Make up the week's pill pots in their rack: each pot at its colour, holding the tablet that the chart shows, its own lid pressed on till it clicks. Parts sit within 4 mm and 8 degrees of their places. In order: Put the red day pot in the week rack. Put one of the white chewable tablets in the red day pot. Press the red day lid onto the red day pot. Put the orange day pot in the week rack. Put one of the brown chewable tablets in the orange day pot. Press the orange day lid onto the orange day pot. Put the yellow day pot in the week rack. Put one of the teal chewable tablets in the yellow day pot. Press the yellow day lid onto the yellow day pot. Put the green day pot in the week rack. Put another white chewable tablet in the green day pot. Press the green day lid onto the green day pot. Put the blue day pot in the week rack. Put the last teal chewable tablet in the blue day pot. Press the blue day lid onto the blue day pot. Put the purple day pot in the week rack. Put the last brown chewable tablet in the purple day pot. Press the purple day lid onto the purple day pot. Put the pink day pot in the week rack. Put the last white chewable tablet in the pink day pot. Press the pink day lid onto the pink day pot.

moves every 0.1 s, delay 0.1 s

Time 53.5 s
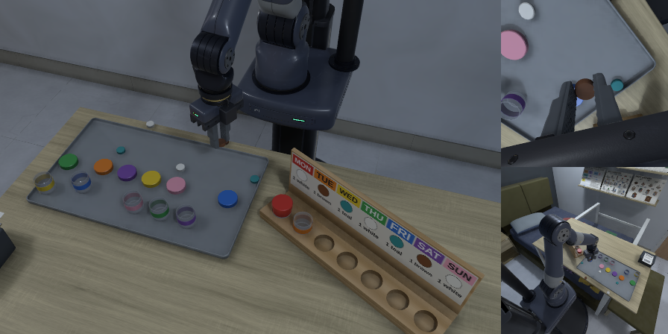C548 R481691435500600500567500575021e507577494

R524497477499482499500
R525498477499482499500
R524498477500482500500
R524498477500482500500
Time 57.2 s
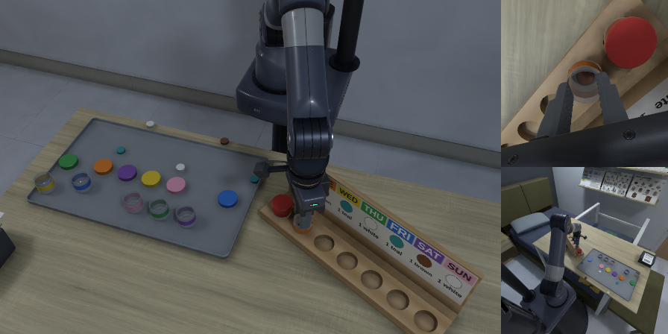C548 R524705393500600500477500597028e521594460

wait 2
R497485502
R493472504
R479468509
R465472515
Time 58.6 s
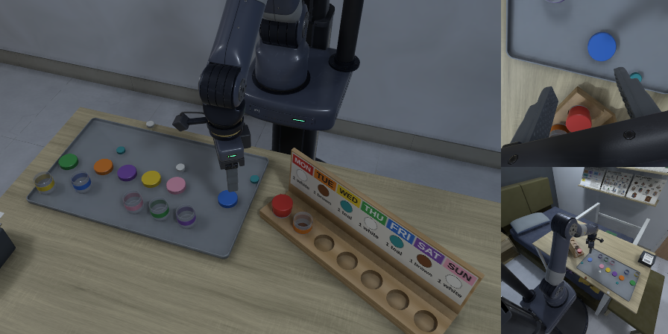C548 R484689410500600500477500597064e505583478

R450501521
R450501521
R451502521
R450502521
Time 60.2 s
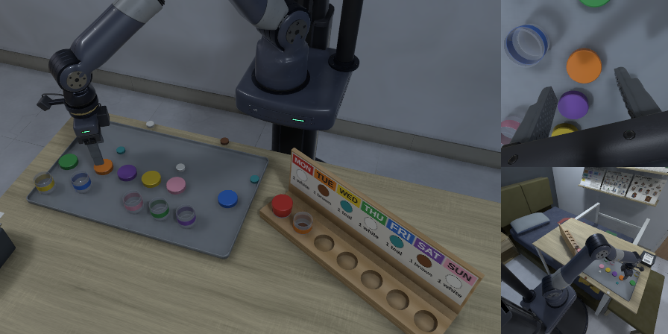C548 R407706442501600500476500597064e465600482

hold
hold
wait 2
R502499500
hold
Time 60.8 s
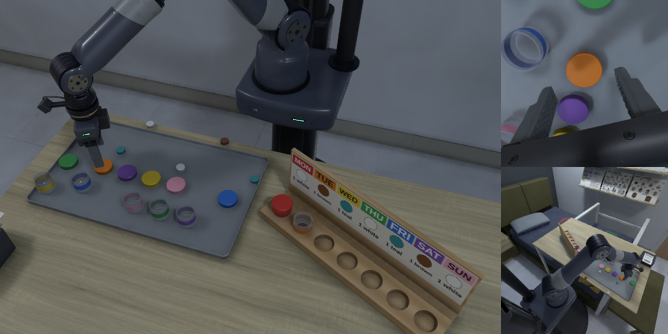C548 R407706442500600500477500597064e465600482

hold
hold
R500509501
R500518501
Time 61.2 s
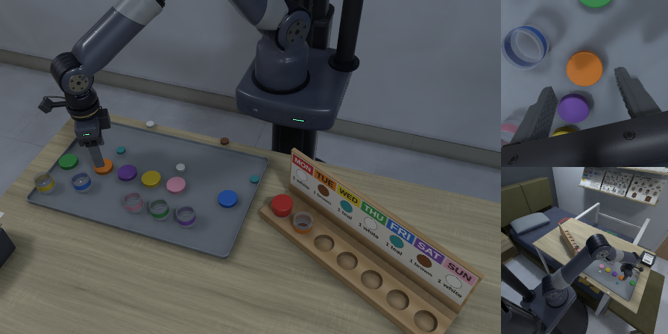C548 R407706442500600500477500597064e465599482

R500522501
R500520500
R500515500
R500509500500500500473
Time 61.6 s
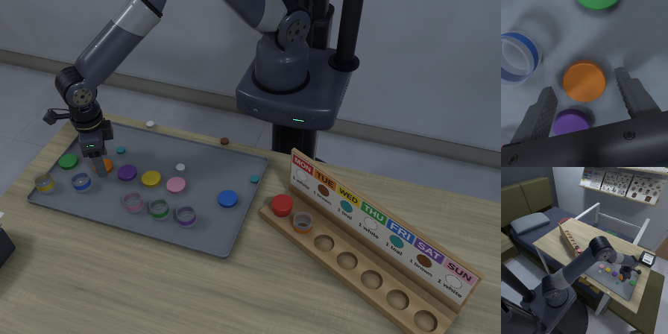C548 R407716442500600500477500597064e462603480

R501504501
R501501501
hold
hold
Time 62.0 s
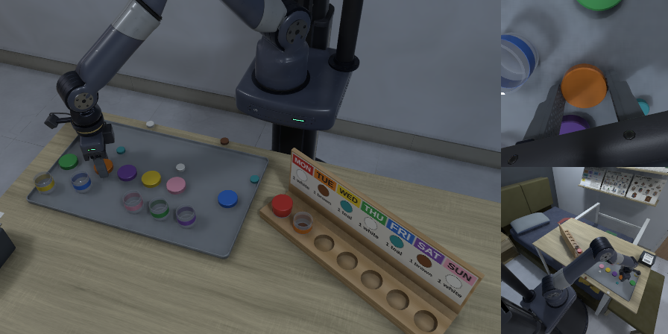C548 R407717442500600500477500597046e461605479

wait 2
R500490501
R500480501
R501476501
R501478500
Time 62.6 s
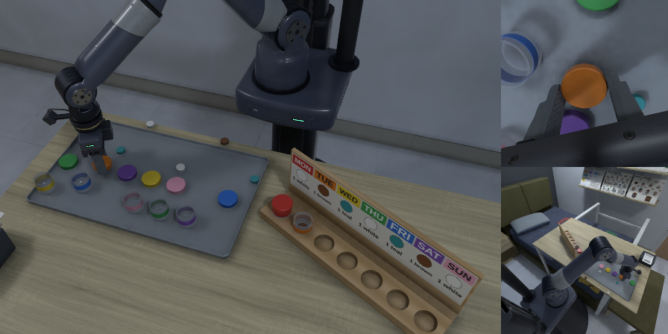C548 R407712442500600500477500597045e463602481

R501486500
hold
hold
R507487498
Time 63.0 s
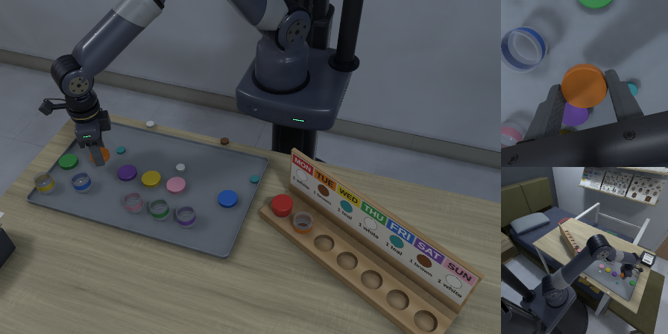C548 R407707442500600500477500597045e464600481

R516475494
R529472489
R541476485
R547480482
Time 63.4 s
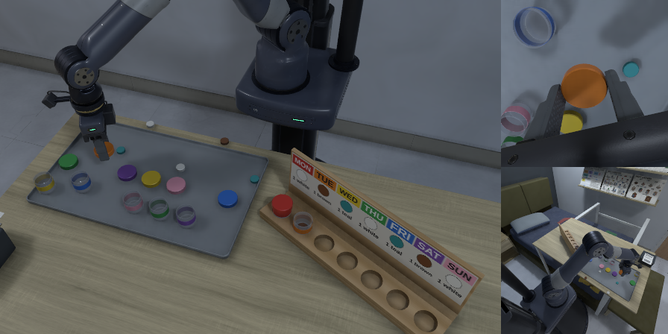C548 R414699439500600500477500597045e471595482

R548485481
R550489481
R550491481
R551492481
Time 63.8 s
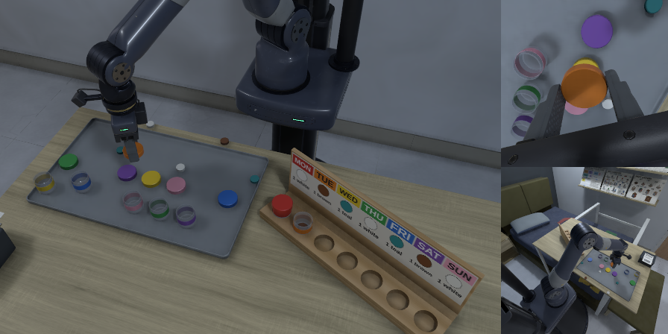C548 R437692430500600500477500597045e487586482

R550493481
R550495481
R550496481
R550496481
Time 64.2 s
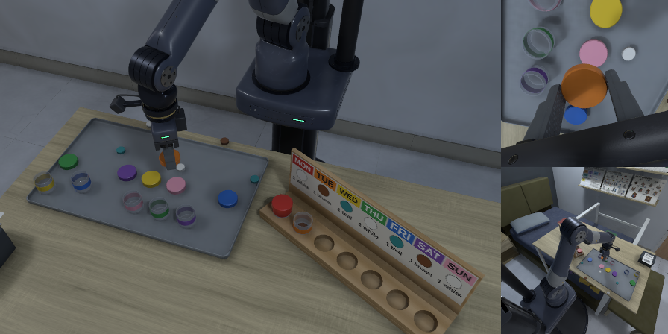C548 R459690421499600500477500597045e497583481

R550495480
R550496480
R551496481
R550497481
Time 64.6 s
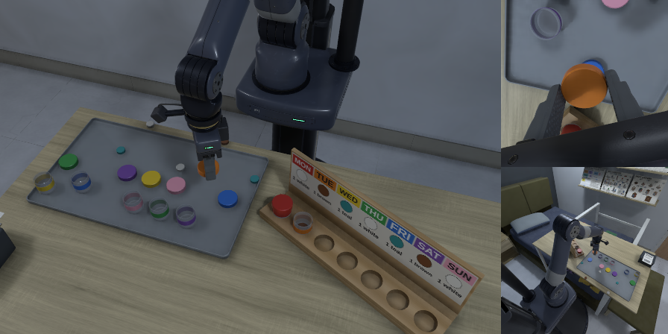C548 R478688413499600500477500597045e504583479

R549498481
R550501480
R550502480
R549506481
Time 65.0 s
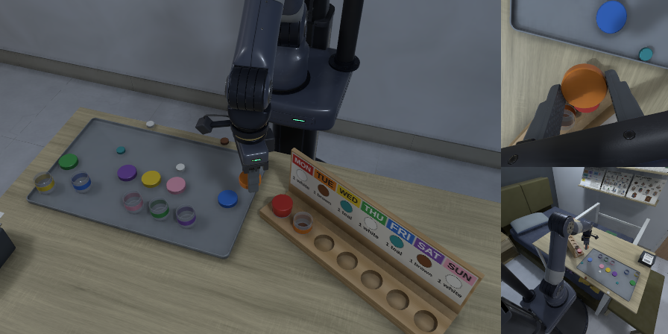C548 R500688404499600500477500597045e512584475

R548511482
R541519484
R532526487
R518527493
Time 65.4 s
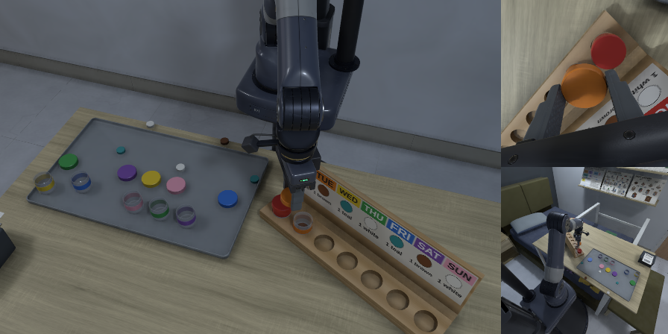C548 R521693396499600500477499597045e520588467

R506523498
R500513501499500499500
hold
hold
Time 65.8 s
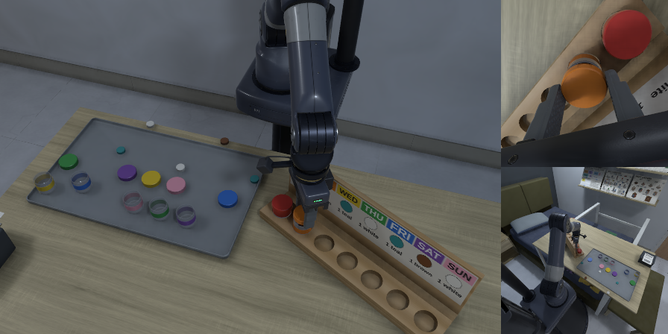C548 R526703394500600500477500597045e522593462

hold
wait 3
R498499502
hold
R499499501
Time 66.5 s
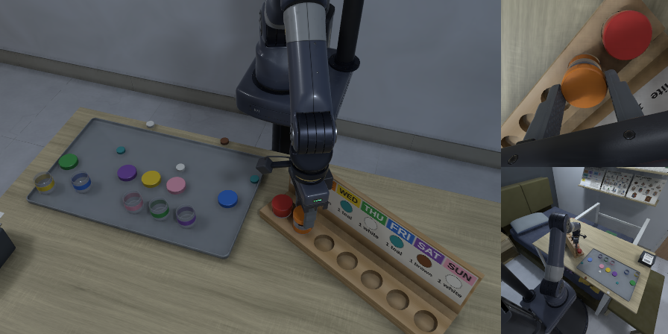C548 R525703394500600500476500597045e522592462

hold
hold
R500503501
R500507501
R499508501
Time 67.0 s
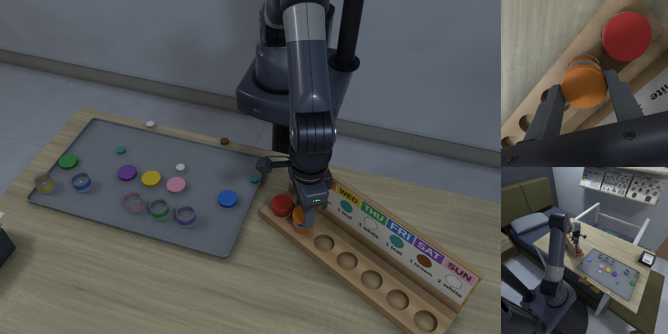C548 R525703394500600500476500597045e522593462

R499508501
R499508501
R500508501
R500507501
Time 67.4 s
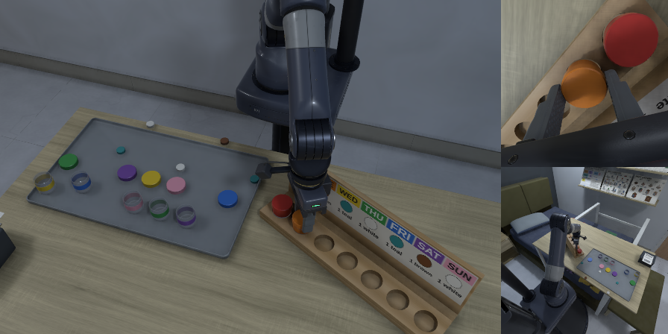C548 R525707394500600500476500597045e522594460

R500510501
hold
hold
hold
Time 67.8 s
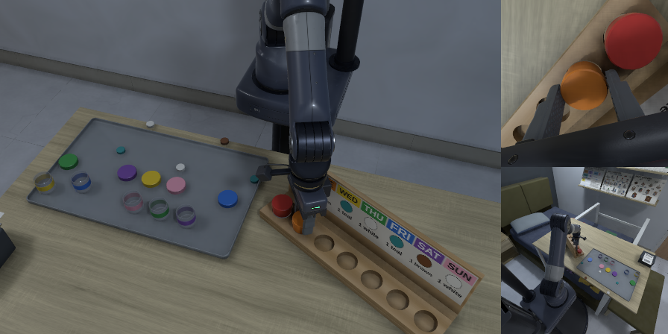C548 R525708394500600499476501597046e522595459

R499499501
R499494501
R500493501
hold
hold
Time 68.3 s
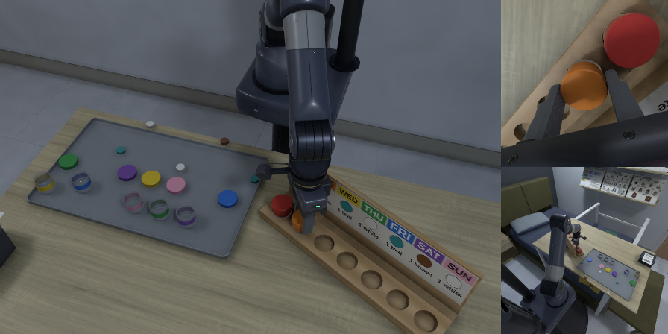C548 R525707394500600500476500597045e522594460

R499499501
R499500501
R499502501
R500504501500500500514
R500503501500500500505
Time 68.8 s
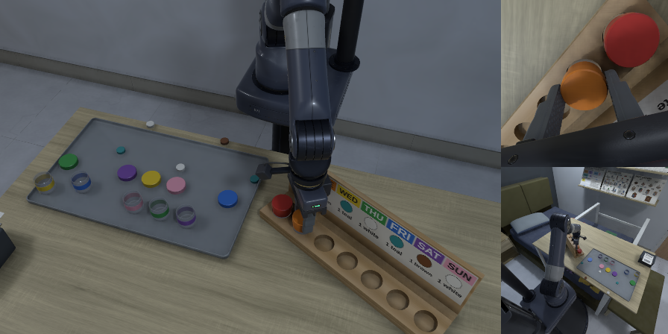C548 R525707394500600500476500597045e522594460

hold
R499500501
hold
hold
hold
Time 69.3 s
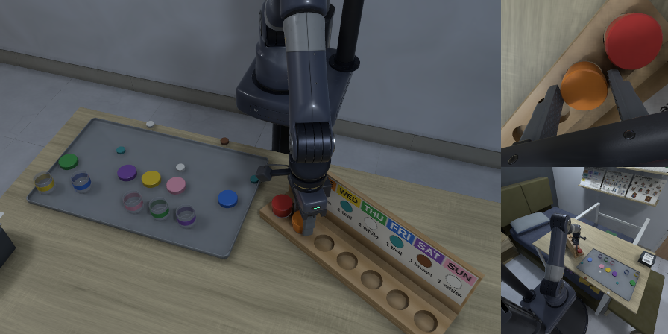C548 R525708394500600500476500597050e522595459

R499485501
R495471502
R482465505
R467468508
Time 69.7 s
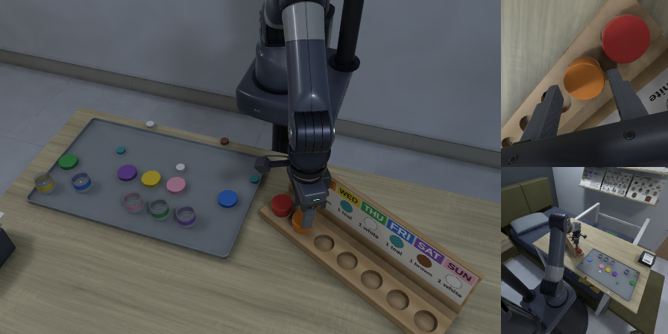C548 R524701394500600500476500597050e521592462

R456476510
R450483512500500500508
R447489512
R446492512
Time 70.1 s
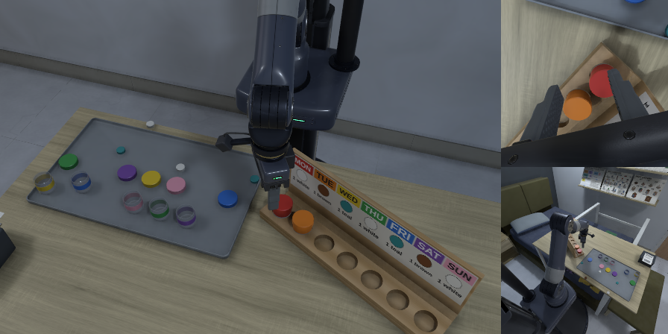C548 R504691398500600500477501597054e514587469

R445495512
R446496512
R445498512500500501500
R445499513
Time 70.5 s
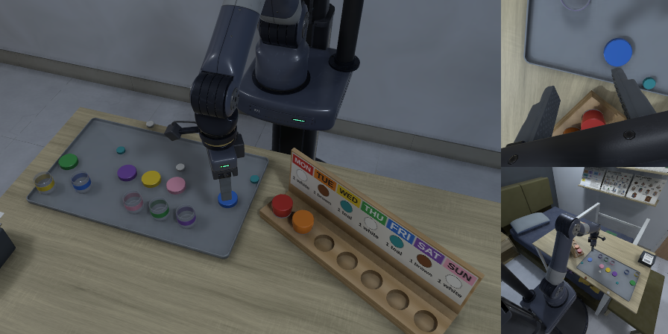C548 R481689404501600500476501597058e504586473

R446500513
R446500512
R446500512
R446500512
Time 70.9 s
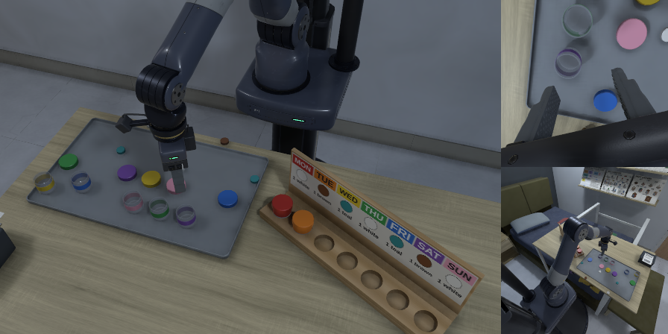C548 R457689409500600500476501597058e494588474

R446501512
R446501512
R446501512
R446502512
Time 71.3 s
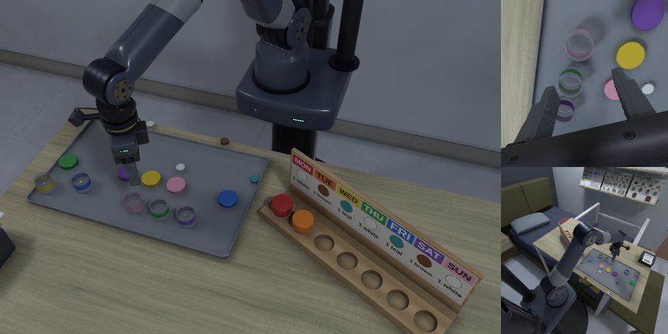C548 R430690415501600500476500597058e480595473

R445503512
R446504512
R447505512500500501500
R446507512
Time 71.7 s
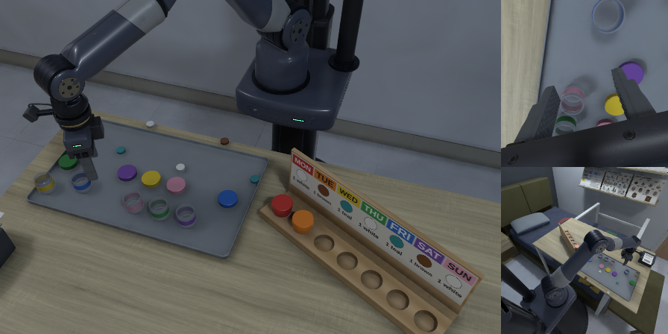C548 R409691419501600500477500597058e470601473

R447509511
R448513511
R452518511
R459522510
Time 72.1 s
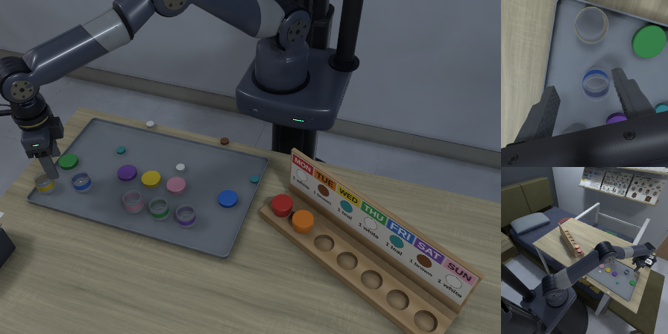C548 R387696424501600500477500597058e456616472

R473522506
R487519503
R495511501
R499503501
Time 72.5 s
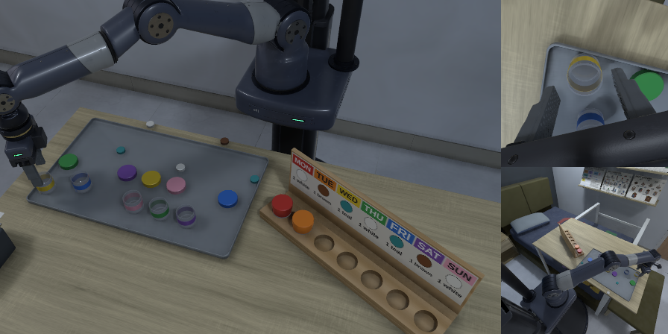C548 R376706426501600500477500597058e447632472

hold
hold
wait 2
R502499500
R503499500
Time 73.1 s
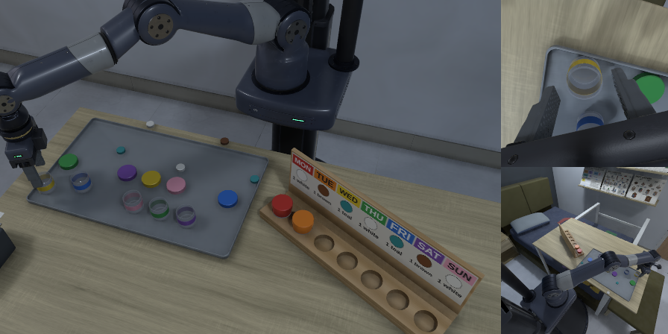C548 R376706426500600500477500597058e446632472

hold
R501498500
hold
hold
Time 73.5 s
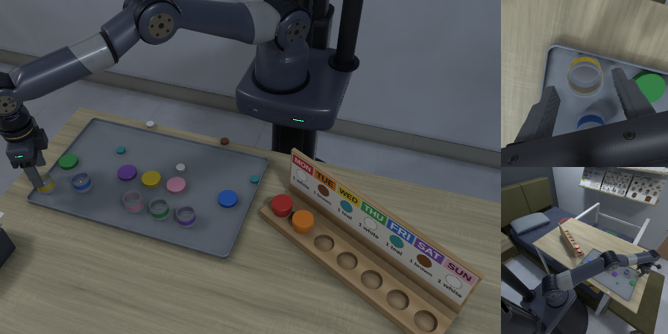C548 R377706426500600500477500597058e447632472

R501506501
R502513501
R502515501
R502513501500500500478
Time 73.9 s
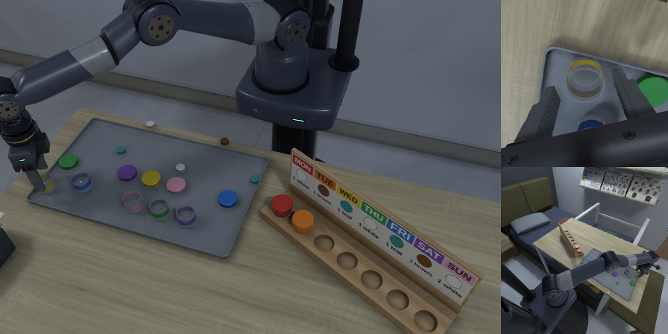C548 R377710426500600500477500597058e446633471

R501508501
hold
hold
hold
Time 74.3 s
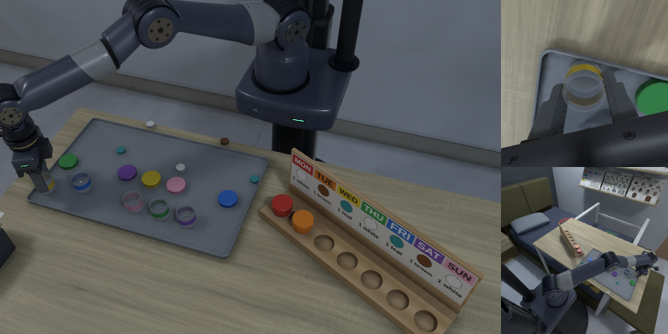C548 R377713426500600500477500597039e446634471

hold
R501499501500500500496
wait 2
R501489501
R501480501
R500475501
R501478501
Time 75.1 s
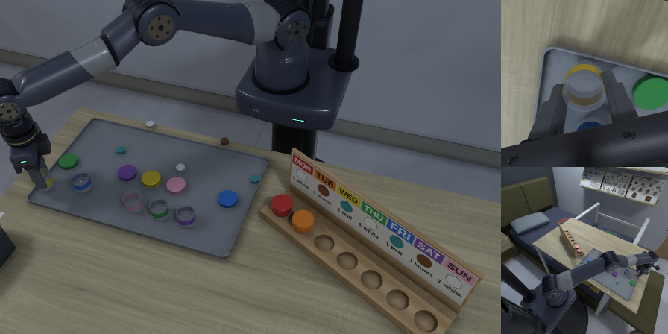C548 R377709426500600500477500597039e447632472

R501486500
R501494500
hold
hold
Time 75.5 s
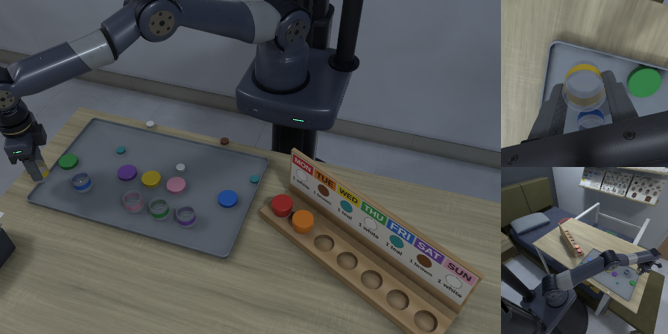C548 R377703426500600500477500597039e447631472

R509487499
R519476496
R533472492
R545478490
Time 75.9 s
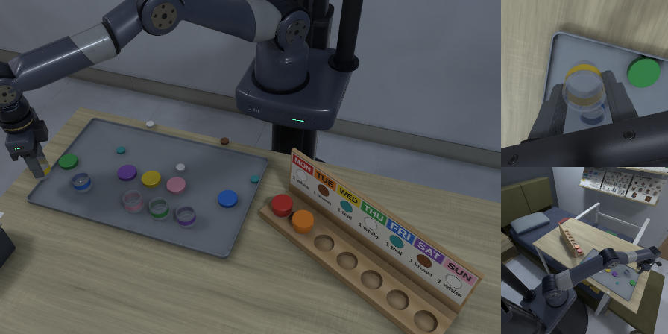C548 R380698425500600500477500597039e450625472

R551483488
R553487488
R553489487
R554491487
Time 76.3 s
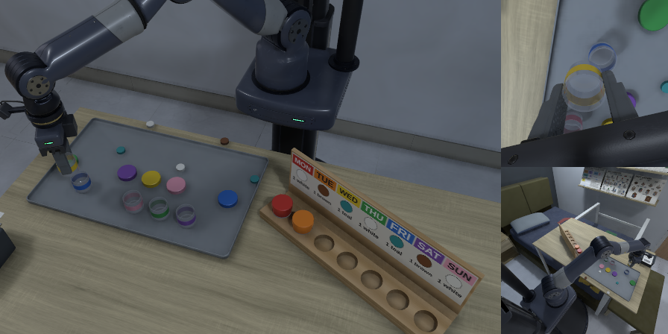C548 R404690419500600500477500597039e467604472

R553493487
R554494487
R554495487
R554496487
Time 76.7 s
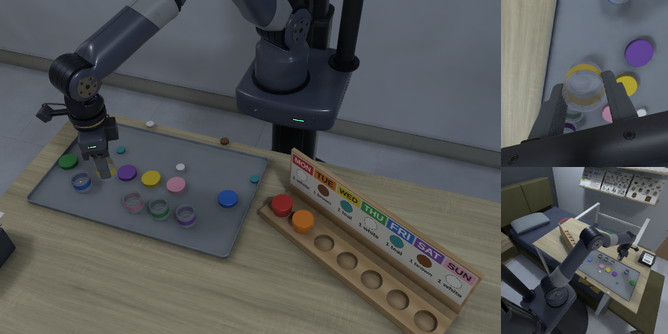C548 R427687413500600500477500597039e480595472

R554496487
R552497487
R553498487
R553498487
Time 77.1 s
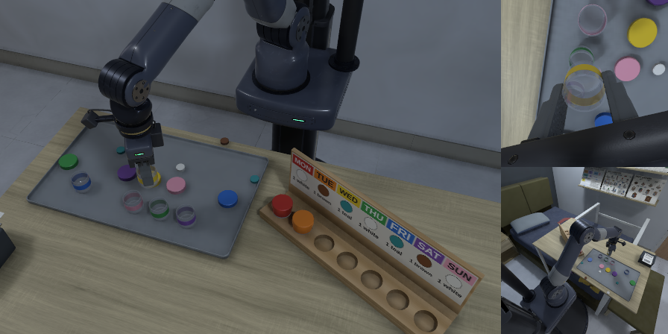C548 R450686407499600500477500597039e492590472

R553498487
R554499487
R554499487
R553499487
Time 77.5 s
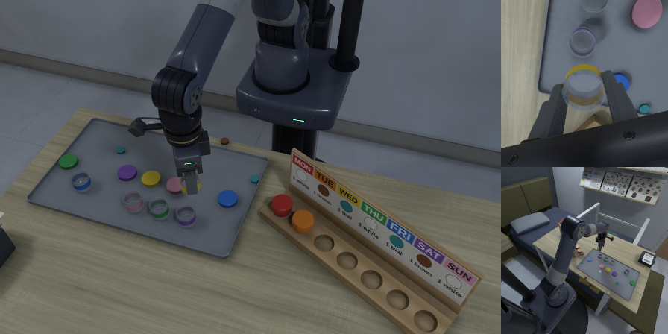C548 R470686401499600500477500597039e499588471

R552499487
R553499487
R553499487
R552500487
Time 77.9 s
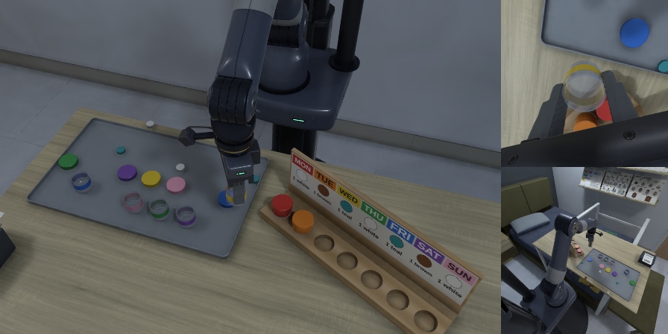C548 R494686395499600500477500597039e509588469

R553501487
R552503487
R552509487
R549515488
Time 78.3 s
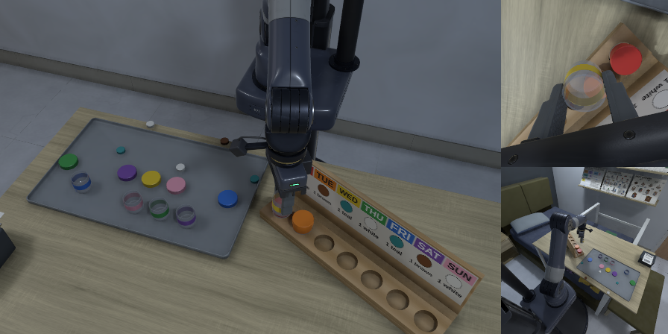C548 R517686389499600500477500597039e518590465

R540525491
R531533493
R517532496
R505524499
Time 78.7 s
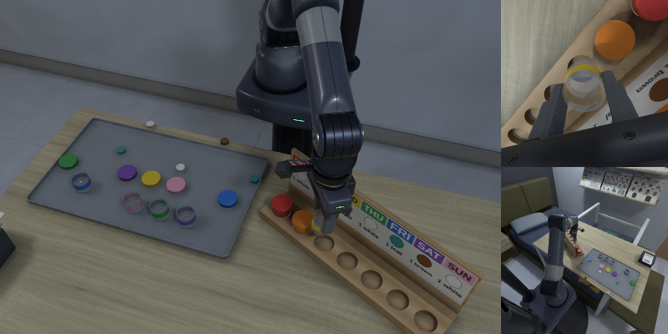C548 R535697384499600500476499597039e526597457

R500513501
hold
hold
hold
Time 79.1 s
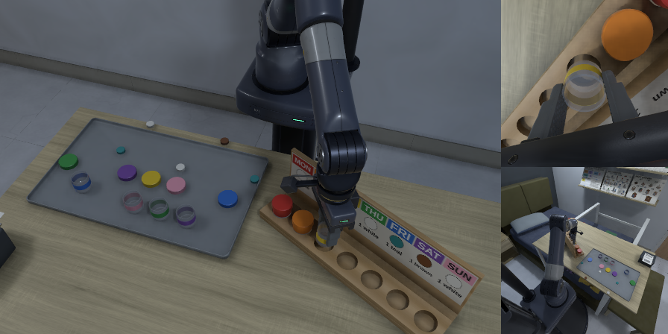C548 R537704383499600500476500597039e527599455

hold
hold
R497499502
hold
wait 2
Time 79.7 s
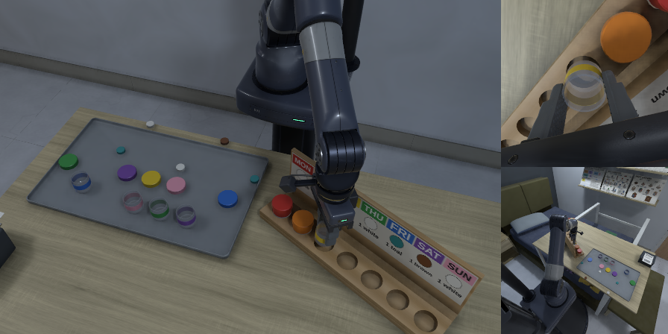C548 R536704384499600500476500597039e527599455

R499502501
R499505501
R500509501
R500511501
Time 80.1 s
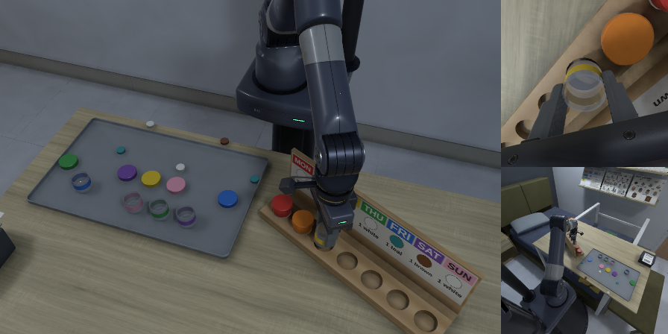C548 R536706383499600500476500597039e527600454

R500511501
R499509501
R499505501
hold
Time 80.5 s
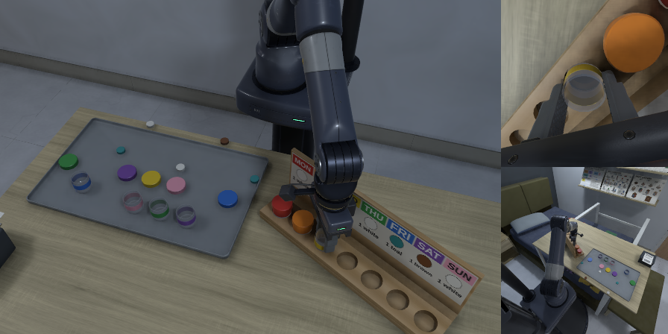C548 R536710383499600500476500597039e527602452

hold
R499500501500500500514
R499500501500500499506
hold
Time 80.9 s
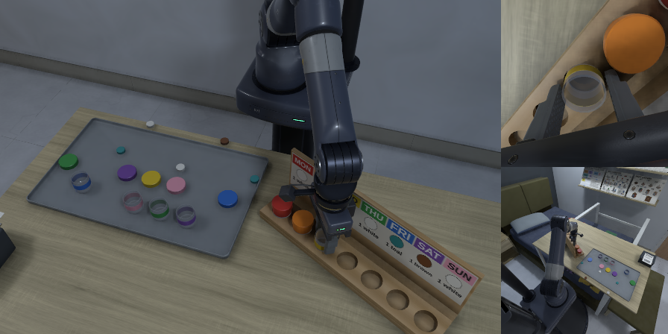C548 R536711383500600500476500597045e527602452

hold
R500499501
hold
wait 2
R499484501
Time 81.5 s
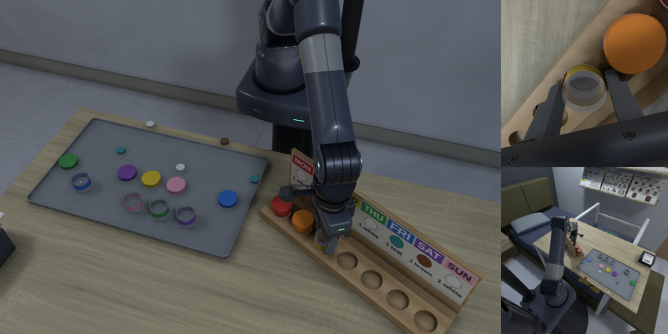C548 R536711383500600500476500597045e527602452

R497469502
R487462509
R475464516
R463472523
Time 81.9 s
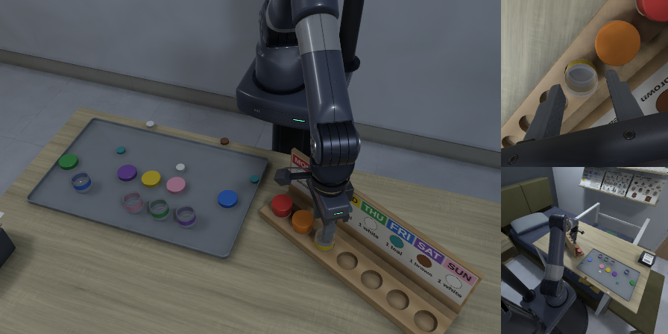C548 R531697387500600500476500597045e524594460

R456481527500500500495
R453488529
R451492530
R451496531500500501500
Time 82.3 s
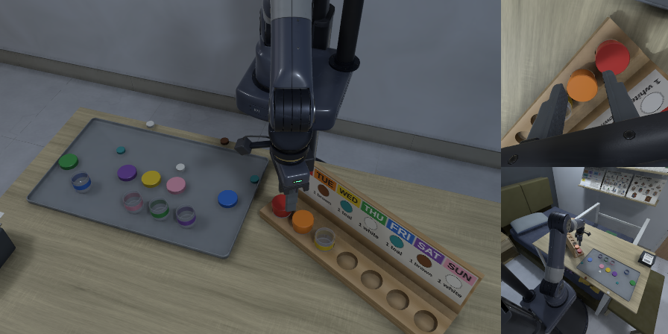C548 R513691397501600500476501597040e517588468

R452498530
R451499530
R452499529
R451499530
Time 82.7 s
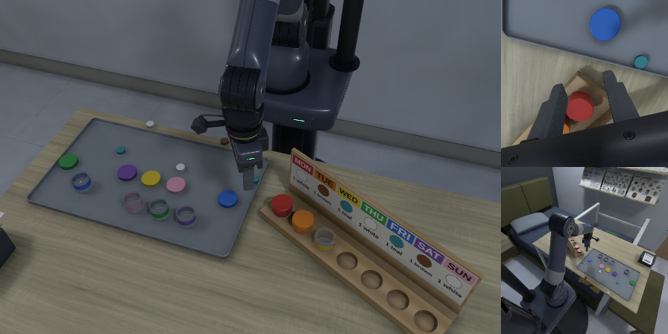C548 R492690410500600499476501597040e509583477

R451499530
R451500530
R451501530
R452501530
